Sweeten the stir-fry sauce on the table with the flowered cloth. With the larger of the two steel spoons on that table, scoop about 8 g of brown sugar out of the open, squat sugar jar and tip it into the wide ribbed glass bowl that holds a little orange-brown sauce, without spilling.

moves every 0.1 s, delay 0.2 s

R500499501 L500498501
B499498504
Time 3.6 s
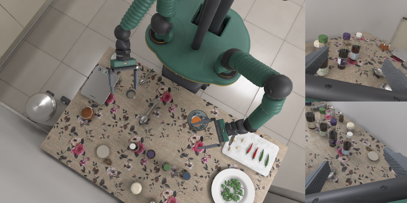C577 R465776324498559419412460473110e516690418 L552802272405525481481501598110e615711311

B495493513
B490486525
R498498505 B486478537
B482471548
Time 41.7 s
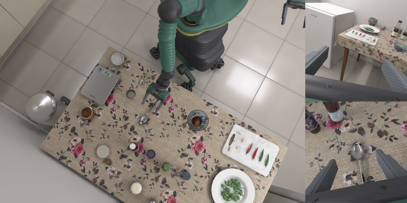C577 R494834314464578449418500557080e516715392 L697802425483526405402501518110e683711498

hold
hold
hold
hold
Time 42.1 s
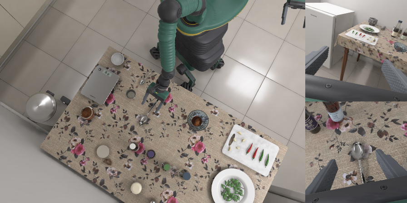C577 R494834314464578449418500557080e516715392 L697802425483526405402501518110e683711498

done
